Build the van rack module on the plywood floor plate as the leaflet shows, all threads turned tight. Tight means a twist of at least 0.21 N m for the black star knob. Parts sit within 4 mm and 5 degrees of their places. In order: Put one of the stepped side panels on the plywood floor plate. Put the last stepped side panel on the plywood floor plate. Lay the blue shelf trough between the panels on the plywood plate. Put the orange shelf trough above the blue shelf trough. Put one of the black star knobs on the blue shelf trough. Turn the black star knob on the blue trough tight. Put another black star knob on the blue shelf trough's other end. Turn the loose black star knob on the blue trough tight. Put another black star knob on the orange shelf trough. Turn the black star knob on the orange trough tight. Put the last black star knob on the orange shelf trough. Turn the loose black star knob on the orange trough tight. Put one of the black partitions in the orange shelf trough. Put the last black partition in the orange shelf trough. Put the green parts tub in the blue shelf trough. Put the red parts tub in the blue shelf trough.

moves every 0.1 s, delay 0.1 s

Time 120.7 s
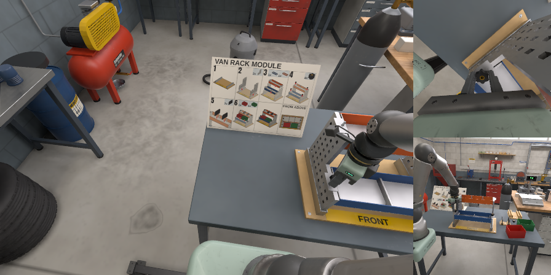C552 R596637317500600500576500565030e574523249

R500502500500532500500
R500502500500512500500
hold
hold
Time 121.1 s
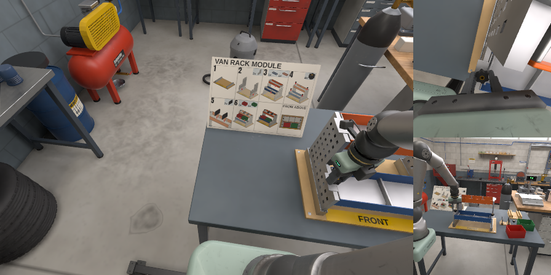C552 R596637317500600500598500521030e567521253

R500502500500500500510
hold
hold
hold
